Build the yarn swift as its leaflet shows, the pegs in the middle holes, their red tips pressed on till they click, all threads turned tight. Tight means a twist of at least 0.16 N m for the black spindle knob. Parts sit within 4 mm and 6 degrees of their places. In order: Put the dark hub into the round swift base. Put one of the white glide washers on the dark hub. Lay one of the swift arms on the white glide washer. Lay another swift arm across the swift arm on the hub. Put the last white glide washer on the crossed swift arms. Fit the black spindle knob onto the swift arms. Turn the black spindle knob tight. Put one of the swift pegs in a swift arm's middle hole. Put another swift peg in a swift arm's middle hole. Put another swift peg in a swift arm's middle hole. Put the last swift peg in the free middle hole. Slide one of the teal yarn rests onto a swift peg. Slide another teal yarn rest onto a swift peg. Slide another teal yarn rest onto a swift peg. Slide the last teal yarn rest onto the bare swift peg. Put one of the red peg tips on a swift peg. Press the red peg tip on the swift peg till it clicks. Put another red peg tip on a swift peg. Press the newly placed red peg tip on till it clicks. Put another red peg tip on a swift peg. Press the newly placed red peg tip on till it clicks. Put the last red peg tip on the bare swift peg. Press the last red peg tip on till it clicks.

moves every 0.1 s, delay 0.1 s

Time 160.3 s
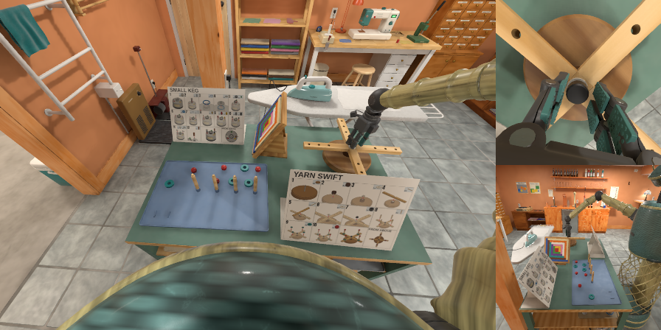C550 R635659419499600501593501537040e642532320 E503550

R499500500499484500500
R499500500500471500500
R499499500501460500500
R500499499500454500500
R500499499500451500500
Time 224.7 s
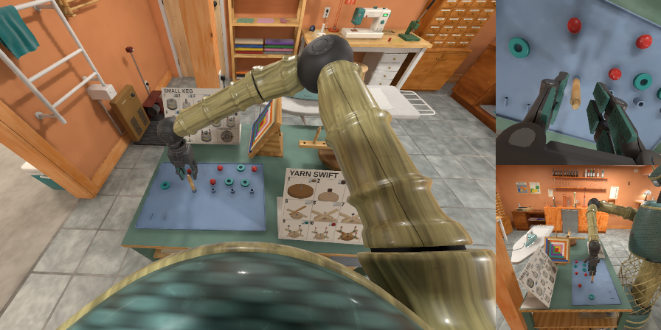C550 R438659371500600500600500505040e544545358 E503550

R500511500500500500500
R500506500
hold
hold
R500500499500500500469
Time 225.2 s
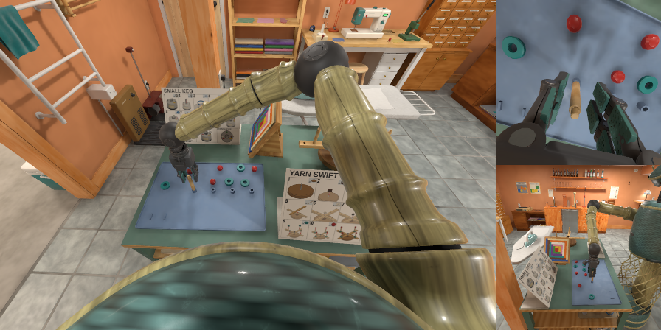C550 R438662371500600500600500505040e543547358 E503550

R500500500
hold
hold
hold
hold
R500500500500500500504
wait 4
R500491500
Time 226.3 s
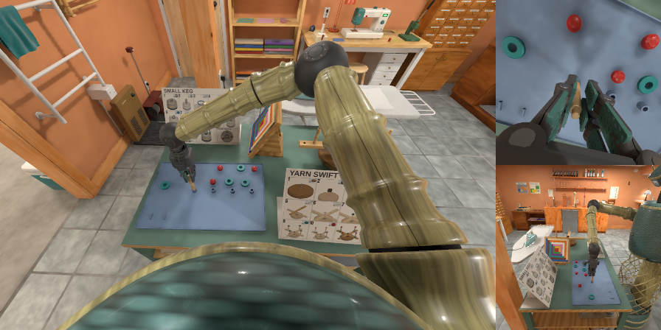C550 R438663371500600500600500505015e543547358 E503550

R500481500
R502469500
R506461499
R517456501
R529458502500501500500
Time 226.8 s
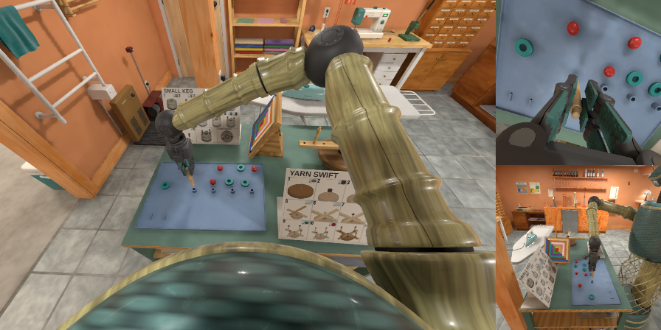C550 R442646371500600500600500505015e550537356 E503550

R542467503500502500500
R551479504499503500500e547480492
R556489505499504499500
R556494504499504499500
R556496504499504499500
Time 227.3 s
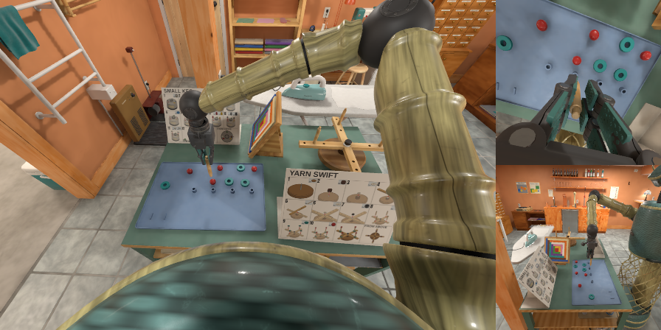C550 R468635373500600500600500500015e575527352 E503550

R557496504500504500500
R557496504500504500500
R557496504500504499500
R556495505499505499500
R556495505499505499500
